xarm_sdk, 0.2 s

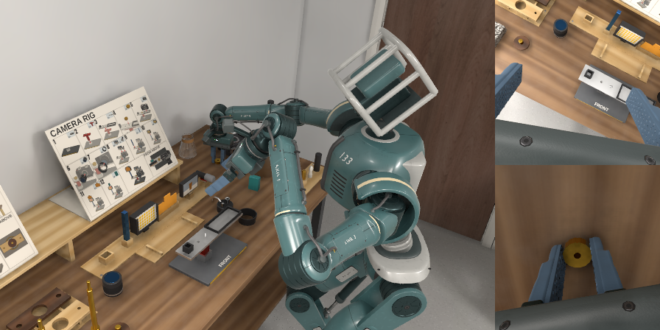R 496 -543 15, -1 0 -100, 96 -29 -1, 27. L 446 194 426, 62 -16 -77, -25 -97 1, 110. Base. Camera 385 1238 1120, 0 -85 -53, -100 -3 5
right.set_servo_cartesian([496.5, -543.4, 14.5, -179.6, 0.0, 73.2])
right.set_gripper_position(207)
left.set_servo_cartesian([445.6, 193.6, 425.6, 179.5, -40.0, -14.1])
left.set_gripper_position(850)
base.move(0.0, 0.0, 0.0)

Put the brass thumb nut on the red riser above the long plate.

right.set_servo_cartesian([496.9, -542.5, 21.5, -179.6, 0.0, 73.1])
right.set_gripper_position(77)
base.move(-0.1, 0.3, 0.0)
